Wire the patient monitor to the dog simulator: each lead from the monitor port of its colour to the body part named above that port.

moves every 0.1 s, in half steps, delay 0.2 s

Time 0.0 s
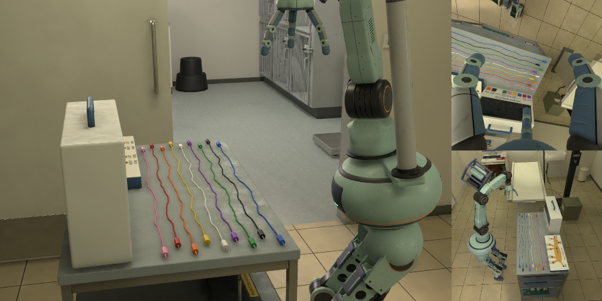C518 R541545597499600500497500400142t500418647i571541647m429541647e588506666

hold
B500501500
B499504500
B497509500
B496514500
B495518500
B494521500
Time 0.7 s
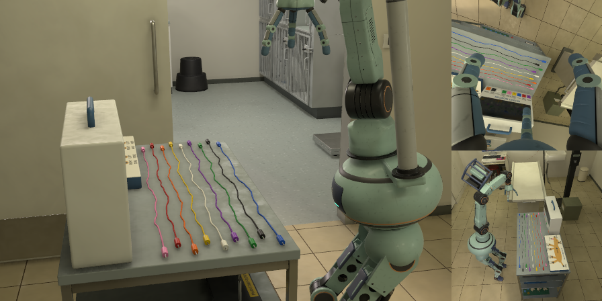C518 R541545595499600499497499400142t500418647i571541647m429541647e589506663

B493524500
B492527500
B491531500
B490534500
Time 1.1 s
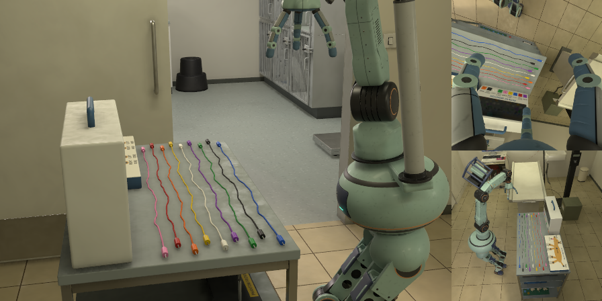C518 R544545585499600500497500400142t500418647i571541647m429541647e591506652

B490535500
B490536499
B489537499
B489537500
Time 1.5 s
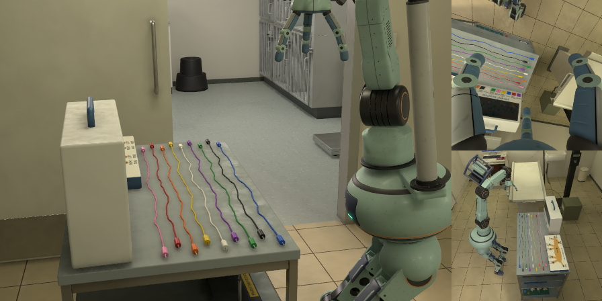C518 R548545570499600500497500400142t500418647i571541647m429541647e595506637

B489537500
B489537500
B490535500
B490534500
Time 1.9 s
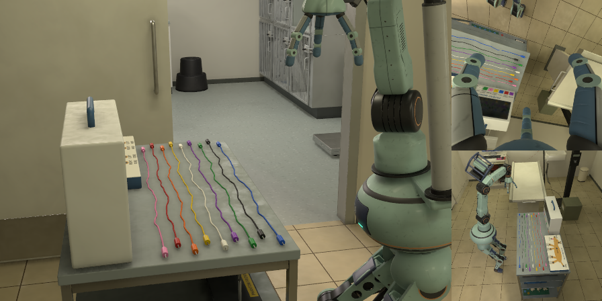C518 R552545553499600500497500400142t500418647i571541647m429541647e600506620

B491532500
B492529500
B493526500
B493523500
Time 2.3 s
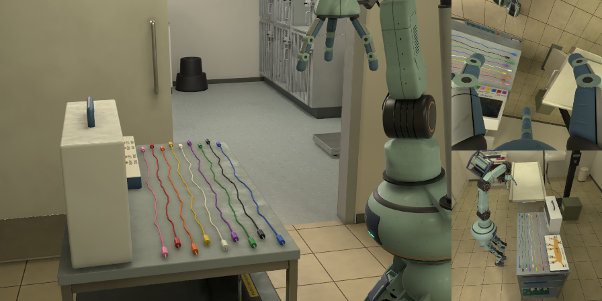C518 R556545538499600500497500400142t500418647i571541647m429541647e603506606

B494519500
B496514500
B497510500
B498506500
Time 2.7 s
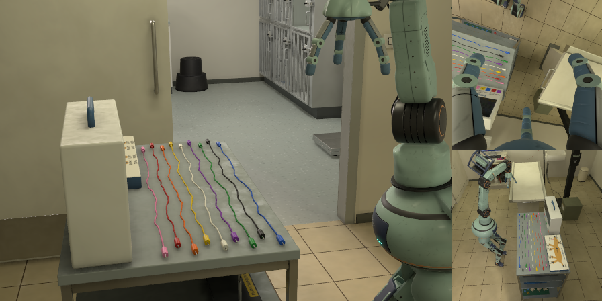C518 R558545529499600500497500400142t500418647i571541647m429541647e605506597

hold
hold
hold
hold
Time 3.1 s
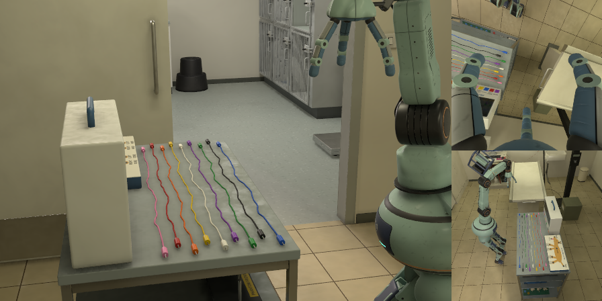C518 R559545527499600500497500400142t500418647i571541647m429541647e606506596

hold
hold
hold
R499502503t500501500i499500500m501500500
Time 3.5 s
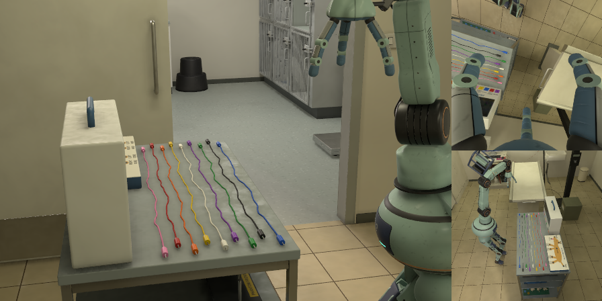C518 R558545527499600500497500400142t500418647i571541647m429541647e606506596

R494514508500502500500t500512500i490494500m510494500
R488526514499506498500
R483534520500516494500t500511500i491495500m509495500
R480538521501526489500t500507499i491495499m509495499
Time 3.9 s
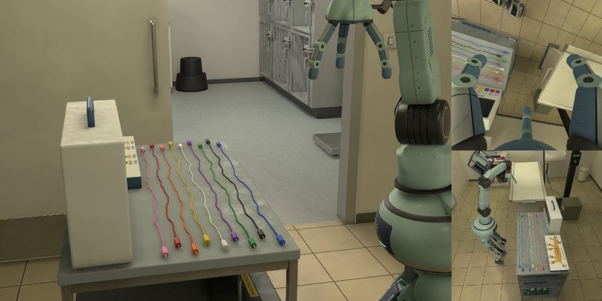C518 R557548529500600499495499400129t500427647i563536647m437536647e606506597

R480540521500530487500t500506500i491495500m509495500
R480540523500532487500t500505500i491495500m509495500
R480538523500534487500t500506500i490494500m510494500
R480538523499534485500t500507500i490494500m510494500
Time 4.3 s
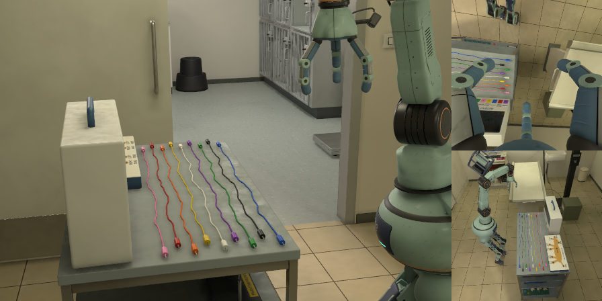C518 R553557534509600498473501404109t500436647i553531647m447531647e605506598

R482538521501534485500t500508500i490494500m510494500
R482538521502534487500t500508500i490494500m510494500
R480538523500534487500t500508500i490494500m510494500
R482536523500534487500t500508500i490494500m510494500
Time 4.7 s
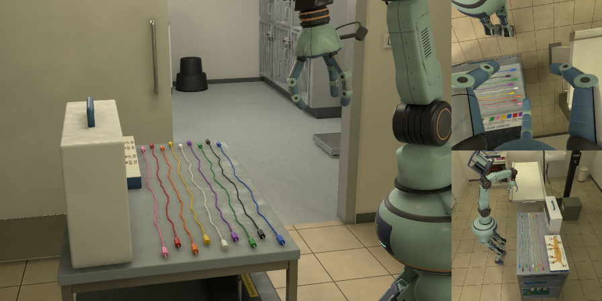C518 R549565538519598495449505414085t500444647i542524647m458524647e602507598

R482536521500534487500t500508500i489494500m511494500
R482536521500532487500t500511500i489494500m511494500
R482534521500532487500t500512500i489494500m511494500
R484536522500534487500t500512500i489494500m511494500
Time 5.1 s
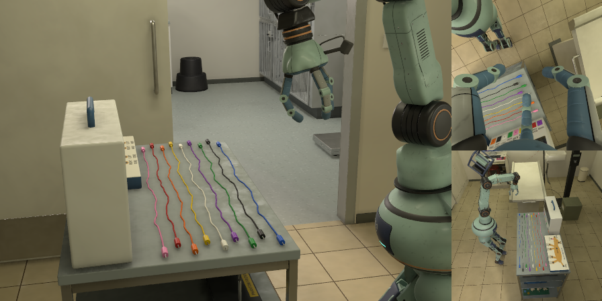C518 R545573543527596489430511429060t500454647i530517647m470517647e600508599

R483536520500534487500t500512500i490494500m510494500
R483534520501534485500t500513500i495497500m505497500
R482534521501534485500t500513500i496498500m504498500
R483536520500532487500t500504499i494497498m506497498
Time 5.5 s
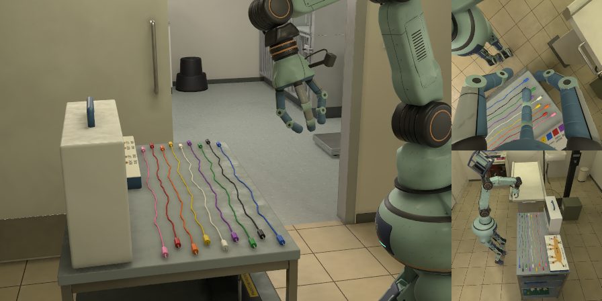C518 R542581547533592481416520450033t500470647i519511647m481511647e596509599

R484534522500532487500t500513494i480488489m520488489
R484534522500534487500t500504499i495497498m505497498
R483534520500534487500t500514495i487492492m513492492
R483536520500534487500t500498503i510506505m490506505
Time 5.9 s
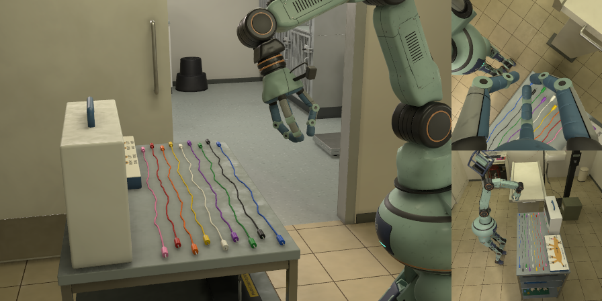C518 R538588552537589472408529472006t500482643i507504642m493504642e593510600

R483534520500534487500
R484534522500534487500
R486534521502532487500
R485536520501532485500
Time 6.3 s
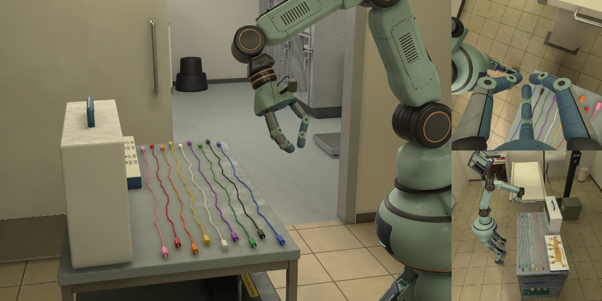C518 R535596556537585462408538496019t500481646i515508646m485508646e589511602

R483534520500534487500
R484536522500534487500
R484534522500534487500
R485536520500534487500
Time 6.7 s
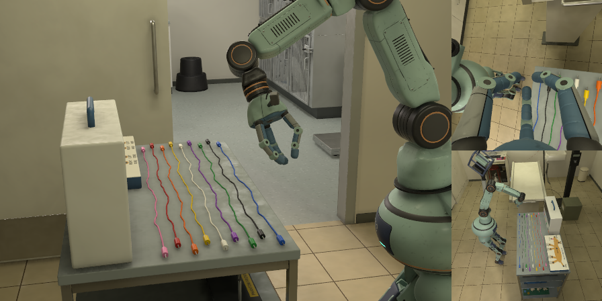C518 R531603560535581453414548519022t500480646i516509647m484509647e585513604

R485536520500534487500
R484536522502534487500
R484534522502532487500
R483536520500532487500
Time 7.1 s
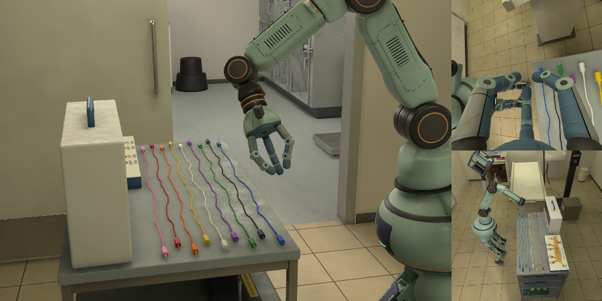C518 R528611565530578445428556540022t500480646i516509647m483509647e581515606

R484536522500534487500
R486536521500534487500
R486538521500534487500
R484538522500534487500
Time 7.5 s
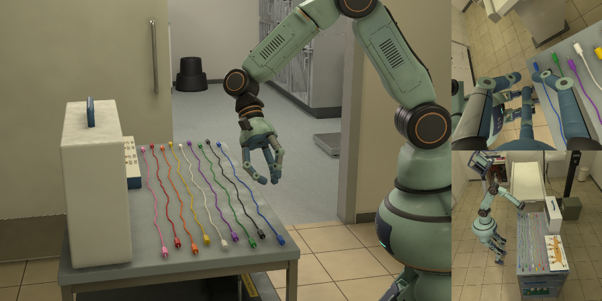C518 R524619569523575438446563556022t500480646i517509647m483509647e577517609

R484538522501532485500
R483540520501534485500
R487544517500534487500
R490544514501534489500
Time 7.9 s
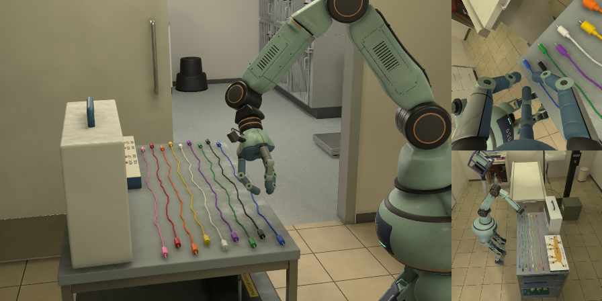C518 R520628574514573433470568567022t500480646i517509647m483509647e572521612

R492546507502532487500
R494546502500530487500
R497542497500520494500
R499534496501510497500
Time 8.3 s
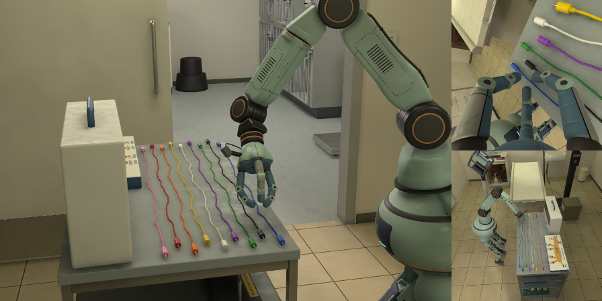C518 R518638575505572430493570571022t500480646i517509647m483509647e568524613

R501518496
hold
R500500500
hold
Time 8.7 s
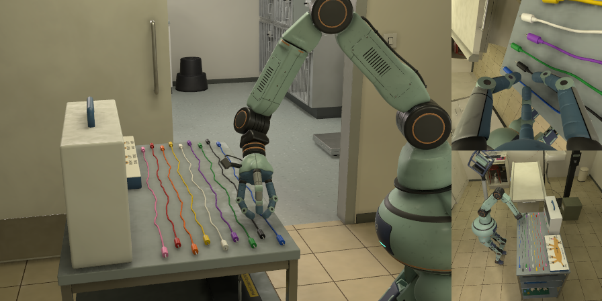C518 R518642575503572431497570572022t500480646i517509647m483509647e565526613

hold
R499508484
R500516468500498500500
R499522465
R499526471
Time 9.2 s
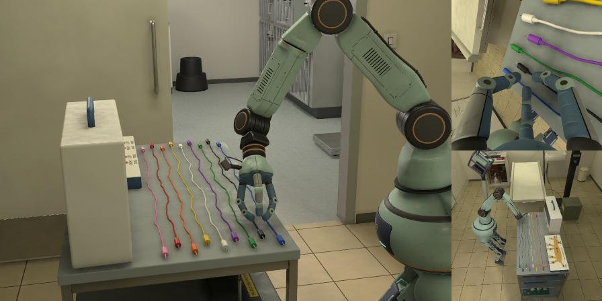C518 R518644571503572431497570572022t500480646i517509647m483509647e564527612

R499524479
R502520487
R501512496
Ri501503501m499503501
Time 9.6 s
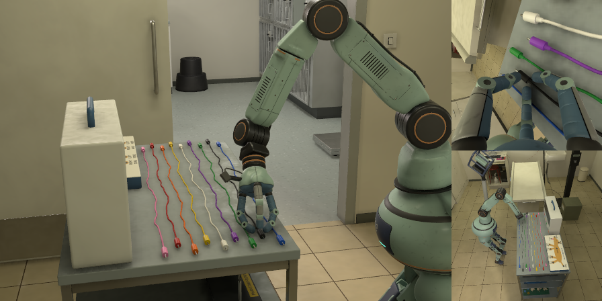C518 R518649566503572430496570572020t500480646i516507646m484507646e561530610

hold
Ri502506502m498505502
Rm498506502
Ri490497500m510497500
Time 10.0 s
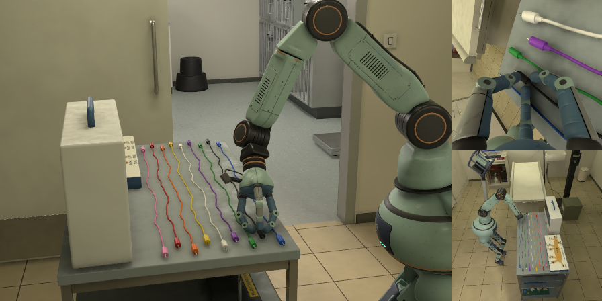C518 R518649567503572430496570572020t500480646i516506645m484506645e561530610

Ri483494494m517494494
Ri484495494m516495494
Ri490499497m509498497
Ri491501497m508500497
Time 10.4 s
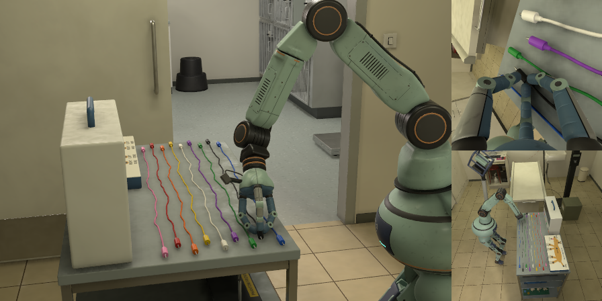C518 R518650566503572431496569572009t500480646i509502645m491503645e560531609

Rm508500498
hold
hold
hold
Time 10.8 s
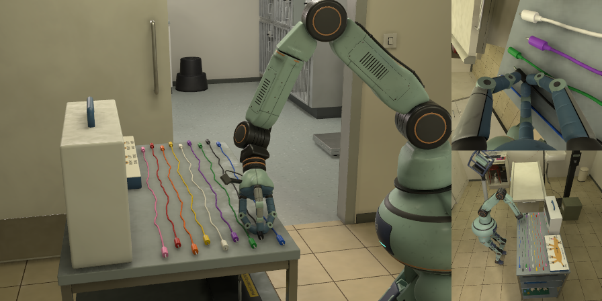C518 R518650566503572431496570572009t500480646i509503645m491503646e560531610

hold
R501484502500502500500
R499468504499506498500
R500458506499516496500
R502458508497522497500
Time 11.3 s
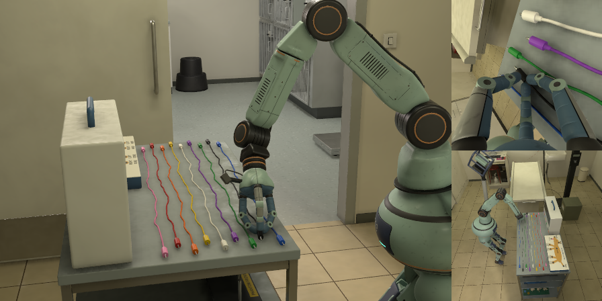C518 R518646567502572430498570572010t500480646i509504646m491503646e563528610

R501472504497516499500
hold
hold
hold
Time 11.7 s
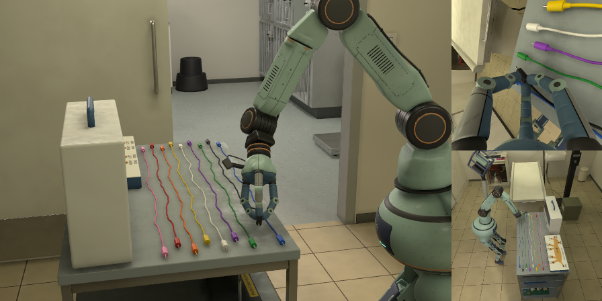C518 R518640568495571430507571570010t500480646i509504646m491503646e568524610

R501482502499506498500
R500460506499512498500
R492438513499520498500
R480422523497526497500
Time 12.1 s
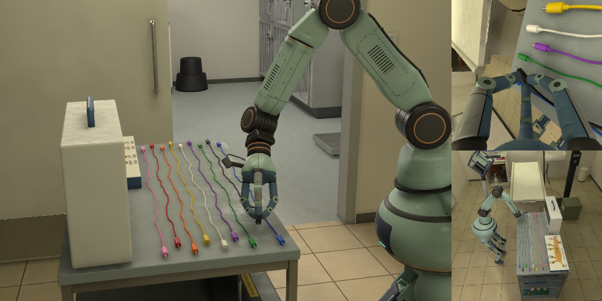C518 R517638568494571429510571570010t500480646i509504646m491503646e572521611

R464428537496530495500
R445440550496532495500
R432456556496534495500
R426470558496534495500
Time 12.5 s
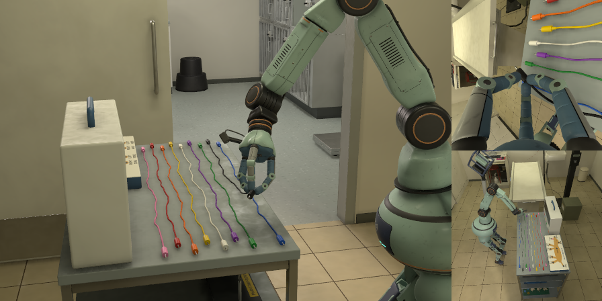C518 R511622574481570431526572565010t500480646i509504646m491503646e582515612

R425482560498534494500
R427490560499536496500
R427494560497536497500
R427498560497536497500
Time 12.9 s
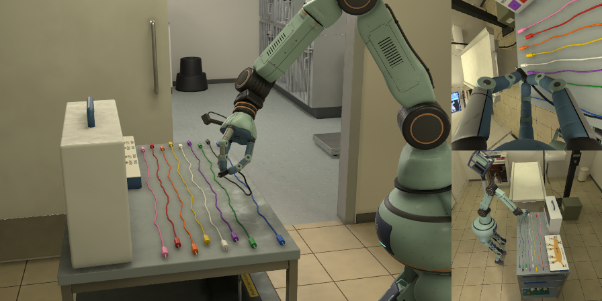C518 R495616588467569436544571554010t500480646i509504646m491503646e579516616

R427504560497536497500
R429512559496536495500
R428524557498534494500
R430536555499534496500
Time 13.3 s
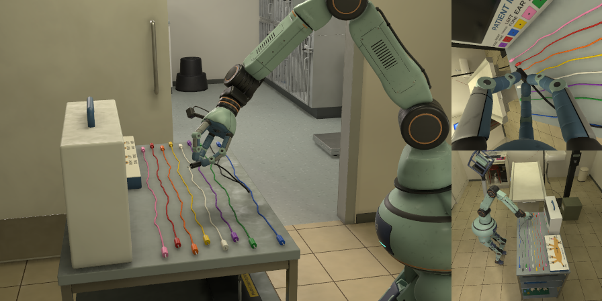C518 R479616601453569444559571538010t500480646i509504646m491503646e573521619

R435550553499536496500
R442560548499536496500
R445568543497534497500
R447568536499530496500
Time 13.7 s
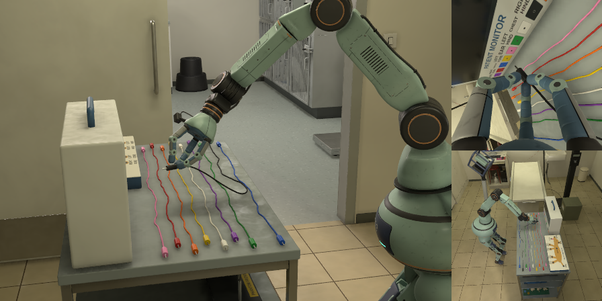C518 R464625614443570457570569519010t500480646i509504646m491503646e564529623

R449558523499526498500
R453542509499520498500
R458528501499512498500
R467518496500506500500
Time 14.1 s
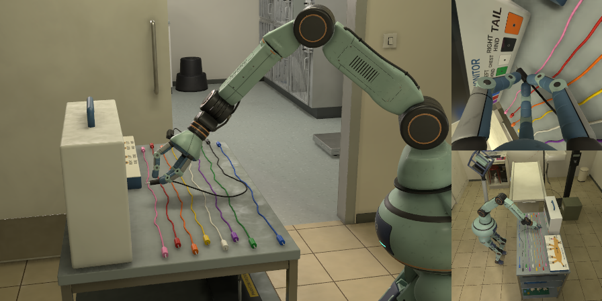C518 R452638621437571468574567503010t500480646i509504646m491503646e555539624

R482510495
hold
R499500498501502502500
hold
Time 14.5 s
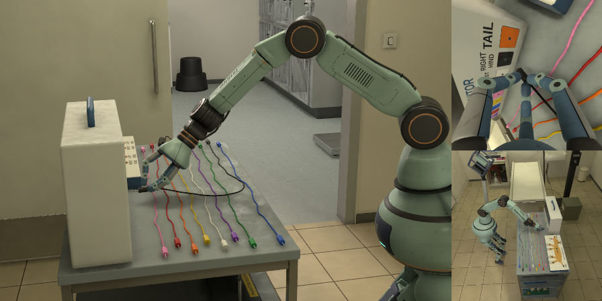C518 R446642621436571470575567500010t500480646i509504646m491503646e552543624

R500500500
hold
hold
hold
R489498497503496503500
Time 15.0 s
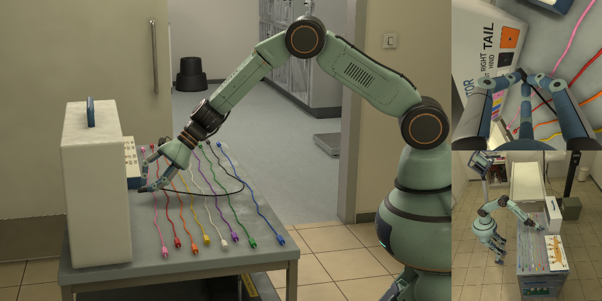C518 R446641621435571471574567499010t500480646i509504646m491503646e552543623

R479496494506494504500
R475498494506492506500
R475496494505494509500
R482498495502496506500
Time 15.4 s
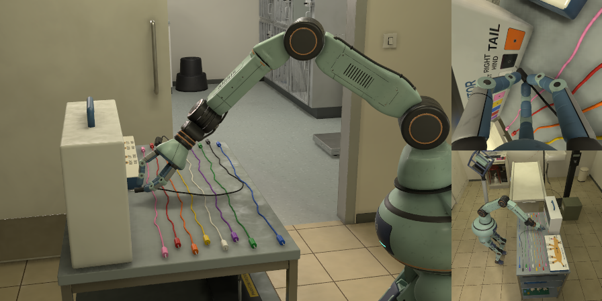C518 R442641620435570471572569504010t500480646i509504646m491503646e550545623

R486498496
R487498498
R487498498
R486500496
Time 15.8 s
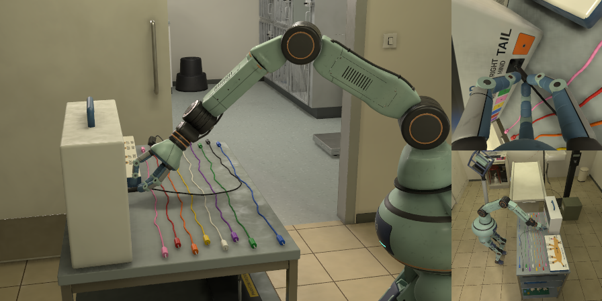C518 R439640619433568470570571506010t500480646i508504646m491504646e549547623

R486500496
R484500495
R484498495
R482496495i492496496
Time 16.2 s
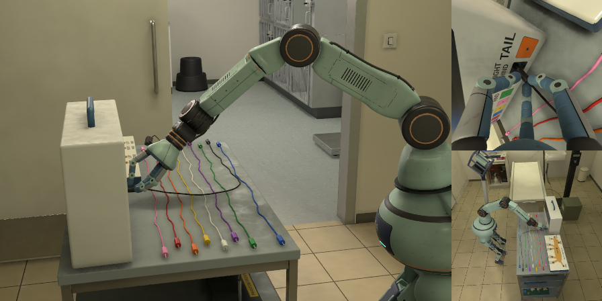C518 R437640619434569470570571506012t500480646i508507646m491507647e548548623

R480498496m509494495
R482500495i492493495m509492495
R484500497i492492495m509491495
R491498497
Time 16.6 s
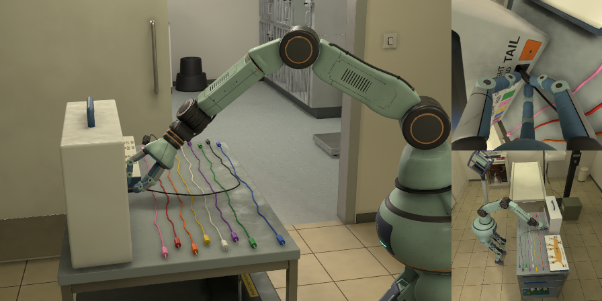C518 R435640619434569470570571506014t500480646i508509646m491509647e547549623

R491498497
R499502498
R508506499
R506504500
Ri491497496m508497496
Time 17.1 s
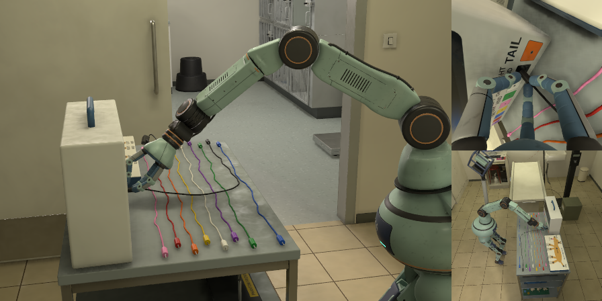C518 R436640619434569470570571506012t500480646i509507646m491506647e548549623

Ri491499496m507499497
hold
hold
R515488506i510506501m490507500
R534476508502496499500i511507501m489508500
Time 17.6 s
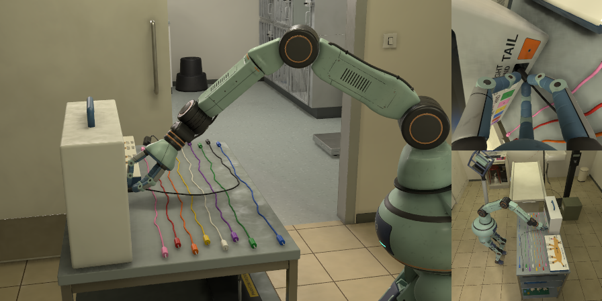C518 R436640619433568470570571506010t500480646i509505646m491504646e548548623

R552468491503486501500i513507502m488508501
R559466468505478503500i505503501m495503501
R552474439505472503500i500499500m500500501
R541486413505468503500i498499500m502499500
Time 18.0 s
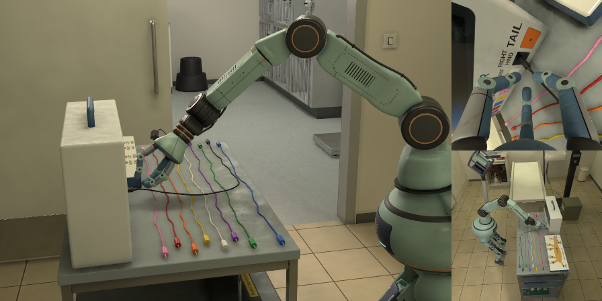C518 R447633614436568465567572517026t500480646i519511647m481511646e554539622

R533496401505466503500
R530498400507466502500
R530498400507466502500
R532500399505464503500
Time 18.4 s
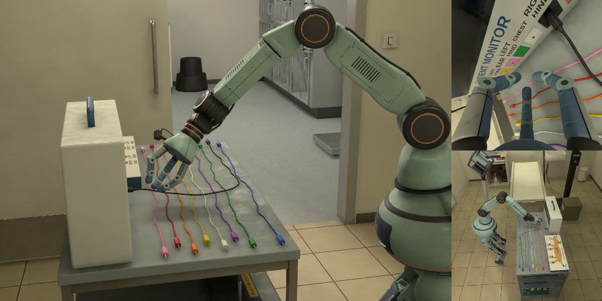C518 R455632593445569453559572536024t500480646i517510647m483510646e557535616

R530500400505466503500
R530502400505466503500
R530504400505466503500
R528508405505468503500
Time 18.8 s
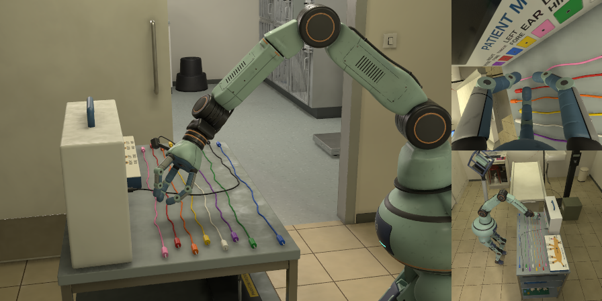C518 R461632573455570445548571551023t500480646i517510647m483510646e557534608

R521522422504474501500
R514538441503478501500
R505544463501486502500
R498540482500494500500
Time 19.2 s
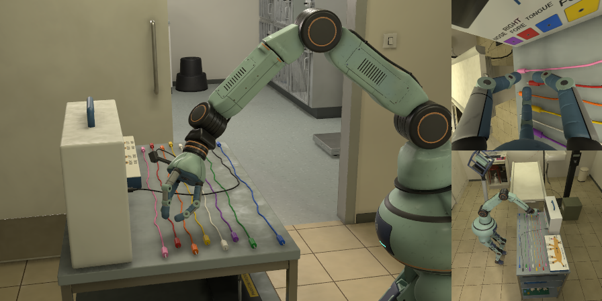C518 R466637555466572439535570563023t500480646i517510647m483510646e554538602

R498524492500498500500
hold
hold
hold
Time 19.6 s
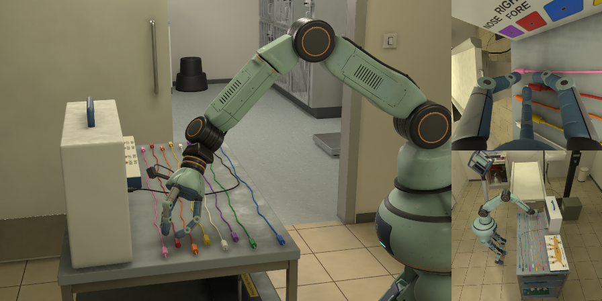C518 R466642553468572438533570564023t500480646i517510647m483510646e551542600

hold
R494508487
R487516473500498500500
R485522467
R484524471
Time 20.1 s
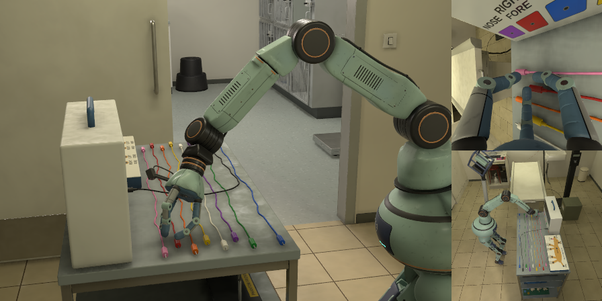C518 R464645549469572438533569564023t500480646i517510647m483510646e550544599

R489524480
R494520489
R499512496
Rm500502501
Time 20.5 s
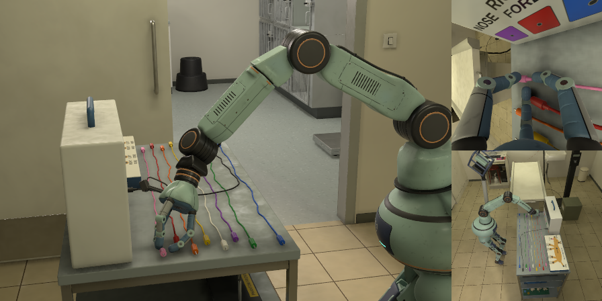C518 R462648545468572438533570564021t500480646i516508646m483508646e547548597

R499508498m499503501
Ri502505502m499504502
Rm499505502
Ri503506502
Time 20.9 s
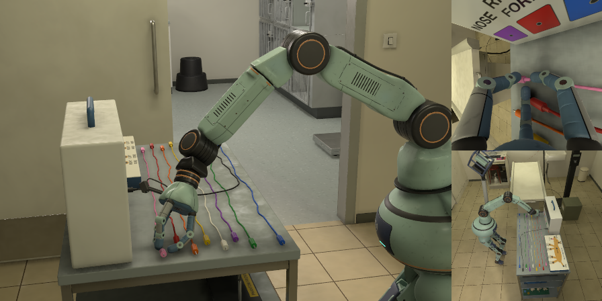C518 R462649545468572438533570564020t500480646i515507645m484507645e547549597

R499502496500496500500i503506503m499506502
R496494495500492500500i503507503m498507502
R493494492500490500500i503506503
R492502490500488500500i503505502
